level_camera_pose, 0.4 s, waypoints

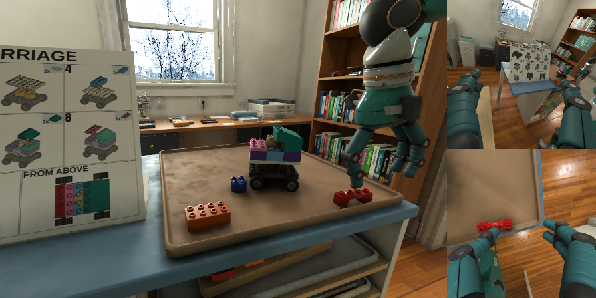R 271 142 322, 19 98 4, 97 -20 17, 73, tips 0 -46 146, 12 44 147, -12 44 147. L -543 -117 -197, 14 19 97, 97 -22 -10, 126, tips 0 75 145, 12 -74 147, -12 -74 147. Base. Head -45 17. Camera 1082, 0 29 96, 100 0 0
R568535331519598504597480517073t500500500i500500500m500500500 L364471201514519597597478490126t500500500i500500500m500500500 B500500500 E500500

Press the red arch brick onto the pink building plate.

R568538331519598504597480517073i500501500m500501500 L364471201515520597597478490126
